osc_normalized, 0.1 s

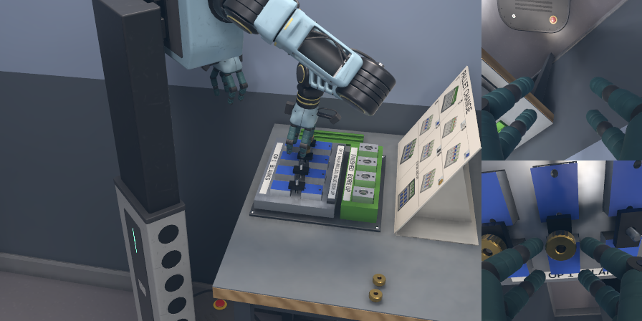R 292 -99 51, -9 11 -99, -77 -64 -1, 34, tips 19 -25 131, 19 25 131, -19 25 131, -19 -25 131. L 242 182 104, 0 0 -100, -7 100 0, 52, tips 19 34 131, 19 -34 131, -19 -34 131, -19 34 131. Base. Camera -548 -1219 922, 42 72 -55, 85 -52 -3

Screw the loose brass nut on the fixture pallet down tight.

[-0.001, -0.004, 0.001, -0.004, 0.006, 0.039, 0.40, 0.000, 0.000, 0.000, 0.000, 0.000, 0.000, 0.000, 0.000, 0.000, 0.000, 0.000, 0.000, 0.000, 0.000, 0.000, 0.000, 0.000, 0.000, 0.08, 0.000, 0.000, 0.000, 0.000, 0.000, 0.000, 0.000, 0.000, 0.000, 0.000, 0.000, 0.000, 0.000, 0.000, 0.000]
